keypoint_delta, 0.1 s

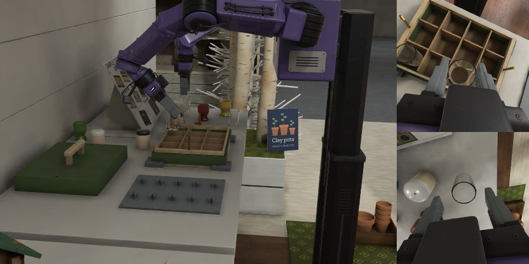R -49 445 2172, 0 100 0, 12 0 99, 73. L -70 393 1599, 66 74 10, 15 0 -99, 47. Base. Camera 533, 0 28 96, 100 -2 0

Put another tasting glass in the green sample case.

R500500501500500499500501499 L498521497498501505500501492 B500500500
